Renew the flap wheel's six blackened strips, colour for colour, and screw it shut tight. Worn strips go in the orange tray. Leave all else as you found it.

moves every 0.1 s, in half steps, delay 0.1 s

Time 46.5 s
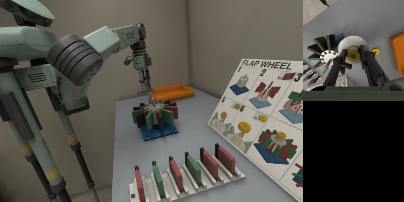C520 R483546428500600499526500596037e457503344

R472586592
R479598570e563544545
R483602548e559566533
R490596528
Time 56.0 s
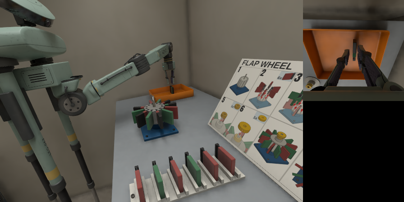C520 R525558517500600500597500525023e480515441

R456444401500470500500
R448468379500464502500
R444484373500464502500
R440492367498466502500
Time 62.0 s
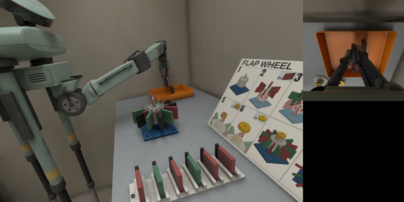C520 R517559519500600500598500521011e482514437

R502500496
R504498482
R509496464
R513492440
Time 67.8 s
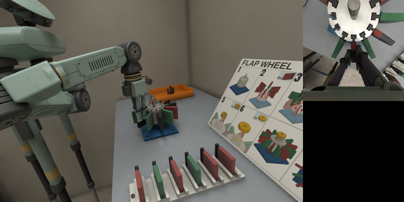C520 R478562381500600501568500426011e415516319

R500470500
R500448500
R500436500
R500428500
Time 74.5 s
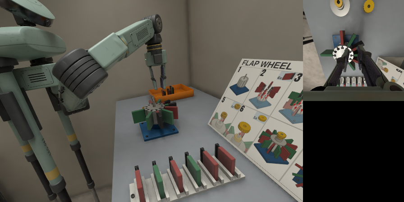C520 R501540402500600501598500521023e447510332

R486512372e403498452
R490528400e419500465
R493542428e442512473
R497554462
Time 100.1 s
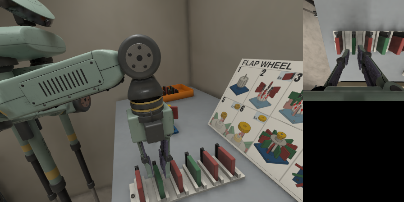C520 R493565315500600500598500522023e404520317

hold
R500500500
R500508502
R500524504
R498538504
R498546502
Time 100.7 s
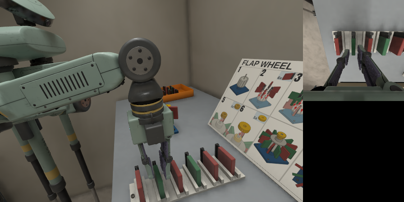C520 R493568315500600500598500522023e404522316

R500538502
R500518500
hold
R500500500
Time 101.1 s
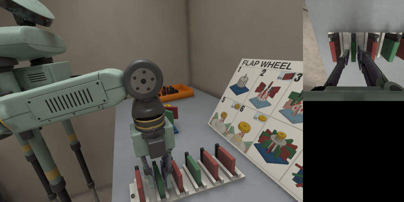C520 R493574315500600500598500522023e403525316

R500500500500500500477
hold
R500500500
hold
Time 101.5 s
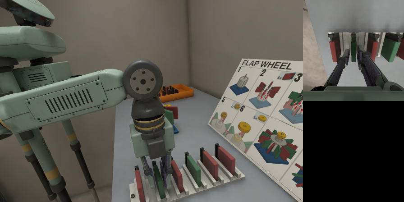C520 R493574315500600500598500521015e403525316

hold
hold
hold
hold
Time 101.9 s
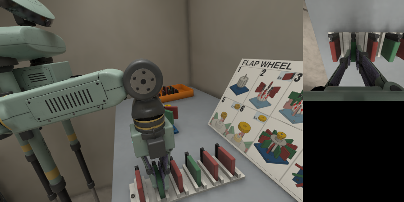C520 R493574315500600500598500522011e403525316

hold
hold
R500492500
R500482500
R500466500
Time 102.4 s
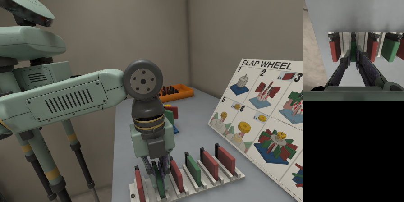C520 R493573315500600500598500522011e403524316

R500450502500504500500
R500422508500520500500
R498402518500540500500
R495396540500568500500
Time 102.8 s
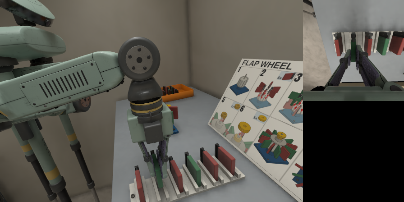C520 R493560316500600500599500512011e404516318

R491404564500590500500e506446520
R489426586500596500500e508472512
R486448598502596500500e514496502
R486466608502594500500e518500500
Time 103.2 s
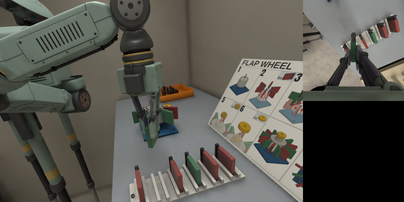C520 R491542331500600499588499452011e406508321

R484478616502594500500e518496502
R484486624502592500500e528494504
R484488626502590500500e538498505
R484488630502592500500e550498507
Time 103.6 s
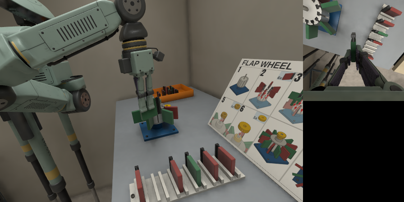C520 R488537355501600499540499408011e411507322

R482488632502592500500e562498509
R482488630504592500500e570494515
R484488628504592500500e582498519
R484490624502590500500e592502526
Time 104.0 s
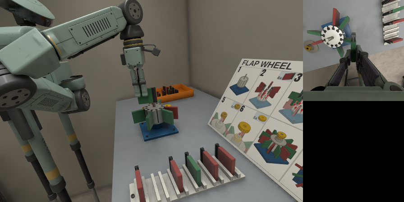C520 R484534381500600499475499403011e424505325

R486492618502580500500e593500534
R486496606502564500500e571486537
R489502584502542500500e553486533
R491512562502522500500e538490523
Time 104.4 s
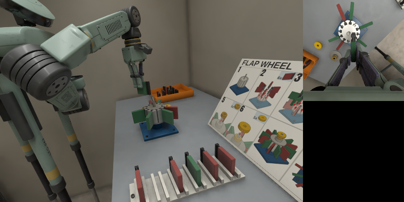C520 R481532404500600499430499429011e440503332

R498526530
R500536510
R500542500
R500540500
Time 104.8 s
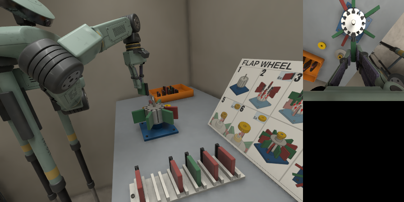C520 R480538410500600499426500433011e442504333

R500536500
R500528500
hold
R500504500
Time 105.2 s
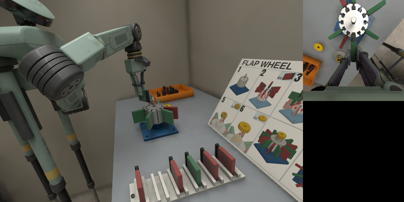C520 R480545410500600500426500433011e442507331

R500500500
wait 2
R498502504
R494504506
R496508504
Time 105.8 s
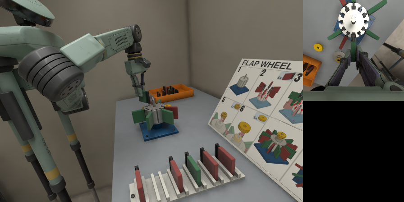C520 R480546410500600500426500433011e442507331

R498508502
R500510500
R500510500
R500510500
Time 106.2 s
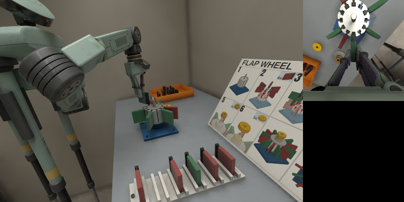C520 R479548411500600500426500433011e443507331

R500510500
R500512500
R500512500
R500510500
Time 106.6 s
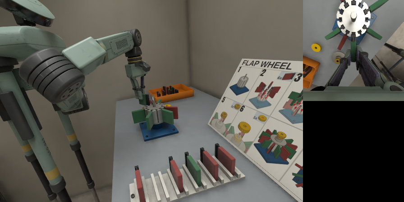C520 R479550411500600500426500433011e443508331

R500510500
R500512500
R500512500
R500512500
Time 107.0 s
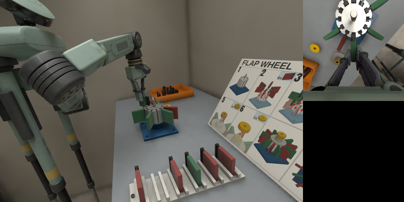C520 R479552411500600500426500433011e443509330

R500510500
R500510500
R500512500
R500512500
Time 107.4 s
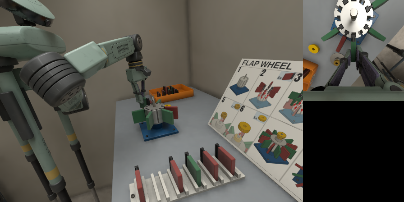C520 R479554411500600500426500433011e443510330

R500512500
R500510500
R500510498
R500512498
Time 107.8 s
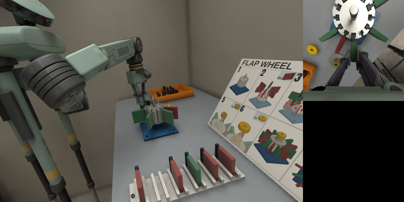C520 R479557411500600500426500433011e443511330

R500512500
R500512500
R500510500e504512498
R500512500
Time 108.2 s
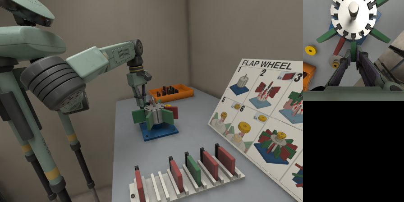C520 R479559411500600500426500433011e443512329

R500512500
R500510500
R498510500500500500511
hold
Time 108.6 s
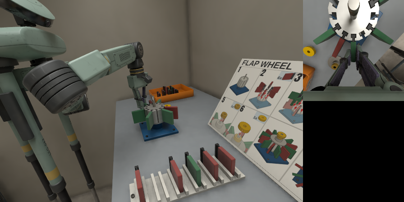C520 R479562411500600500426500433011e443514329

R500502500
hold
hold
hold
R500480500
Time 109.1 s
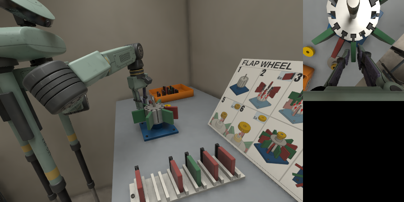C520 R479562411500600500426500433022e443514329

R500456500
R500426500
R500410496500500500503
R500416476500502500500
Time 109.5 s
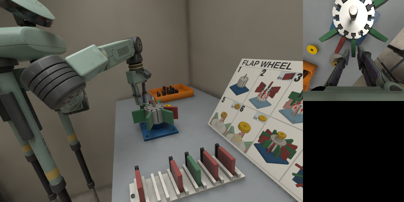C520 R479551411501600500426500433023e442508331

R501442446500504502500
R504468408500510502500
R504482376500518500500e405516456
R502496362500522500500e383506460
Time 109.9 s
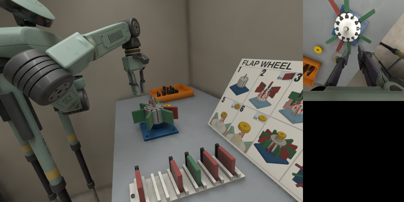C520 R480540397500600500423500436025e429509325

R500504358500520500500e382500472
R502508356498520500500e392502482
R502510360498520500500e406496494
R502510360498520500500e430504497
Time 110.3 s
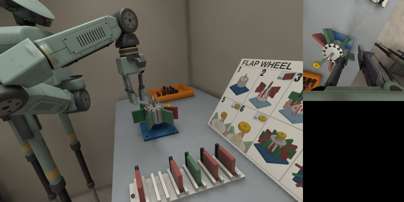C520 R480541367500600501414501449025e407510320

R502508360498518500500e446510495
R504512358498520500500e450496503
R504518360498520500500e462494505
R502534366496522500500
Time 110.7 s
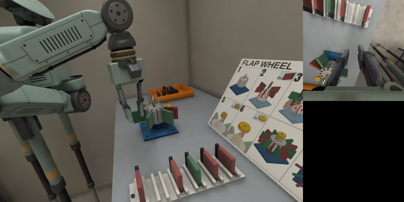C520 R481543338500600501408500461025e396510320

R502554378496522500500
R504580404498520500500
R503592436498516500500
R503576468
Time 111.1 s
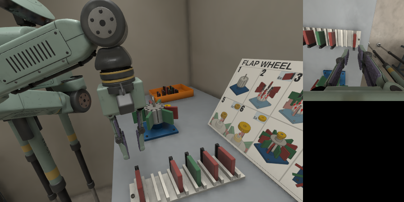C520 R481555315499600501403500475025e394518318

R500552488498504498500
R502526498
R500510500
hold
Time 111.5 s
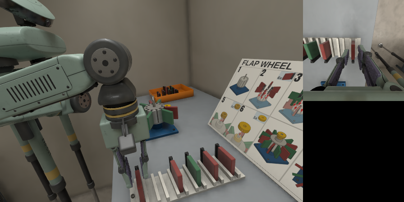C520 R481565312500600501402500478025e393521317

hold
R502516500
R502534502
R500544502500502500500
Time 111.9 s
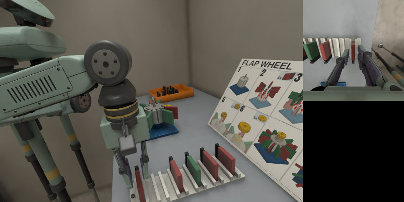C520 R481567313500600500402500478025e392523317

R500542500
R500526500
hold
hold
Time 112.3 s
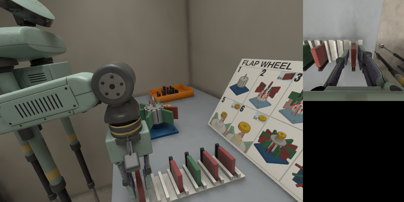C520 R481574313500600500402500479025e392526316

R500500500500500500475
hold
hold
hold
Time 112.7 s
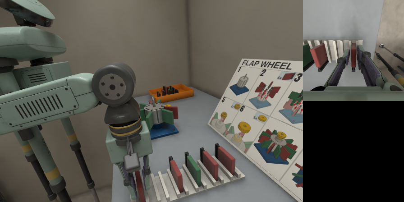C520 R481574313500600500402500479013e392526316

hold
hold
hold
hold
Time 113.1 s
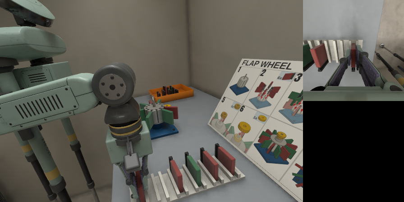C520 R481574313500600500402500479011e392526316

hold
hold
R500492500
R500484500
R500468500
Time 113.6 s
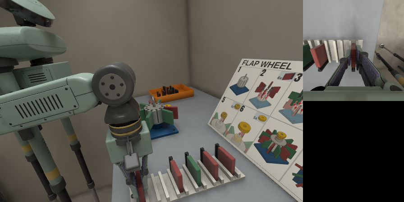C520 R481573313500600500402500479011e392525316

R500450500500496500500
R502418508500484500500
R506396520500468502500
R513392546500444502500
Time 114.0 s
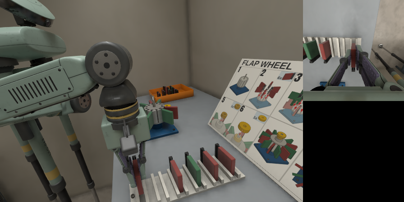C520 R481560314500600500404500472011e394518318

R521398574500424500500e536442517
R530420603500412500500e542448517
R534446619500412500500
R538470629500414502500
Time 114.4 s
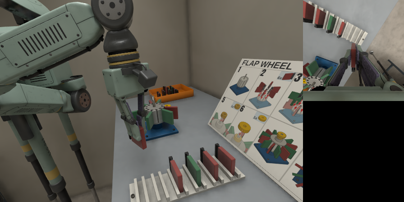C520 R486541330500600499432500426011e403508321

R540482633500420500500
R538486635502424500500
R538486633502426500500
R538488635502426502500
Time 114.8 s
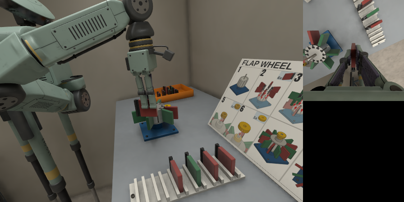C520 R494536358500600499484499401011e420507323

R538488633502426500500
R540486635502424500500
R540486633502424500500
R536492625502432500500
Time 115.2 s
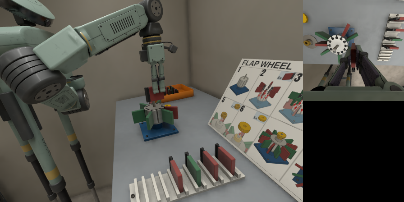C520 R502534386499600499537500407011e442505332

R532496613502444498500
R525502586502464498500
R517512558500484498500
R510526530
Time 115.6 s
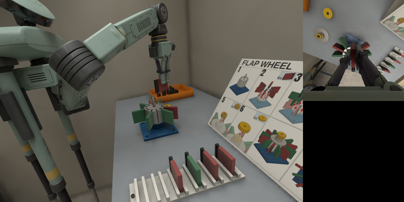C520 R508533407500600499567500426011e456505342

R504536510502500500500
R500542500
R500542498
R500536498
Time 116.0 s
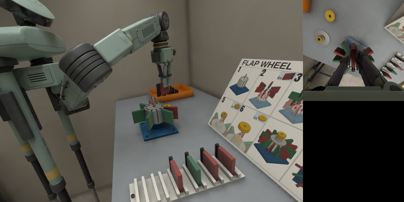C520 R509541409500600500568500426011e457508341

R500528498
R500516500
hold
hold
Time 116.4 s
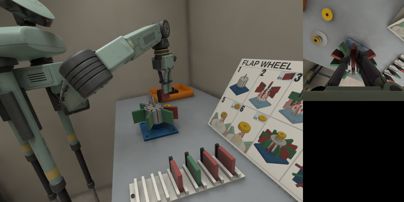C520 R509546409500600500567500426011e457510340

hold
R500502500
R500504498
R500508498
R500508500
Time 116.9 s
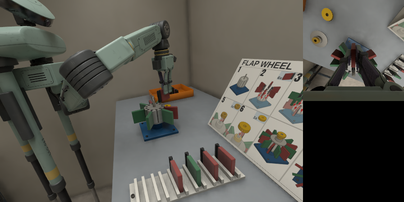C520 R509546409500600500567500426011e457511339

R500510500
R500510500
R500512500
R500512500
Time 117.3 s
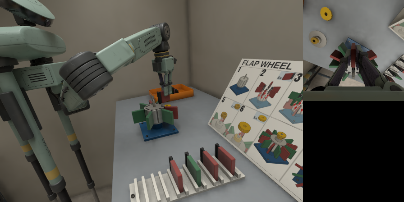C520 R509548409500600500567500426011e457512339

R498512500
R498510500
R500510500
R500512500
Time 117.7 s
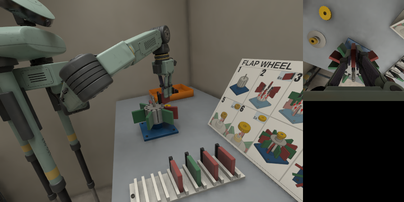C520 R509551409500600500567500426011e457513338

R500512500
R500510500
R500510500
R500512500
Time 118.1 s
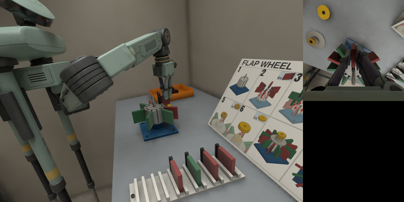C520 R509553409500600500567500426011e457514338

R500512500
R500512500
R500512500
R500510500
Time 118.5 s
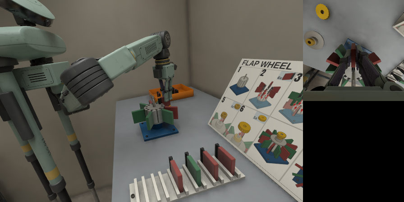C520 R509556409500600500567500426011e457515338

R500510500
R500510500
R500512500
R500512500
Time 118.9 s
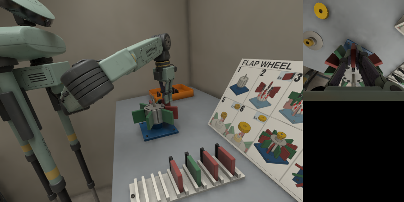C520 R509558409500600500567500426011e457516337

R500512500
R500512500
R500512500
R500510500
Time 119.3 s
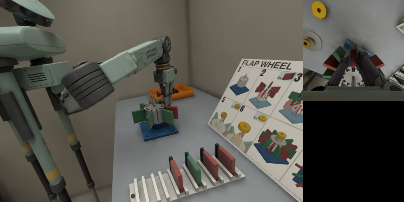C520 R509561409500600500567500426011e458517337

R500508500500498500511
hold
hold
hold
